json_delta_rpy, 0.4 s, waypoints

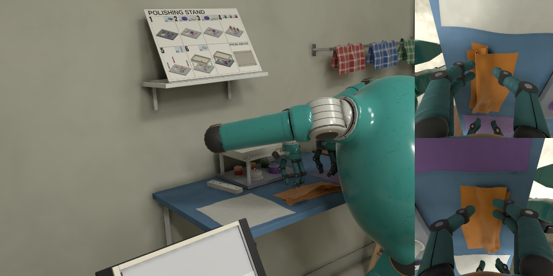R 339 -64 66, 0 1 -100, -100 -2 0, 30, tips 0 -24 146, 12 23 146, -12 23 147. L 325 130 69, -1 -1 -100, 100 -1 -1, 30, tips 0 24 146, 12 -23 147, -12 -23 147. Base. Camera -725 1092 558, 84 -50 -21, -52 -85 -7

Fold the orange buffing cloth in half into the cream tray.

{"right": {"position": {"x": 35.5, "y": -6.0, "z": 0.3}, "rotation": {"roll": -0.1, "pitch": 0.0, "yaw": 0.0}, "thumb": {"thumb_x": 0.0, "thumb_y": 0.1, "thumb_z": 0.0}, "index": {"index_x": 0.0, "index_y": -0.3, "index_z": 0.0}, "middle": {"middle_x": 0.0, "middle_y": 0.6, "middle_z": -0.3}}, "left": {"position": {"x": 50.3, "y": -1.0, "z": 0.7}, "thumb": {"thumb_x": 0.0, "thumb_y": -0.2, "thumb_z": 0.0}, "index": {"index_x": 0.0, "index_y": -0.1, "index_z": 0.1}, "middle": {"middle_x": 0.0, "middle_y": -0.1, "middle_z": 0.1}}, "base": {"forward": 0.1, "left": 0.0, "turn_left": 0.0}}
